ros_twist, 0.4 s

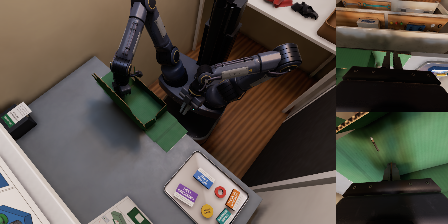R 414 -248 16, 16 -10 -98, 46 89 -1, 2. L 324 71 44, 49 -10 -87, 18 98 -1, 8. Base. Camera 710 237 947, -34 -23 -91, -56 83 0

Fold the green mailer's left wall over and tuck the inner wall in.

right_twist: {linear: {x: 0.000, y: 0.000, z: 0.000}, angular: {x: 0.00, y: 0.00, z: 0.00}}
right_gripper: {position: 0.000}
left_twist: {linear: {x: 0.021, y: 0.074, z: -0.014}, angular: {x: 0.00, y: 0.00, z: 0.00}}
left_gripper: {position: 0.009}
cmd_vel: {linear: {x: 0.000, y: 0.000}, angular: {z: 0.000}}
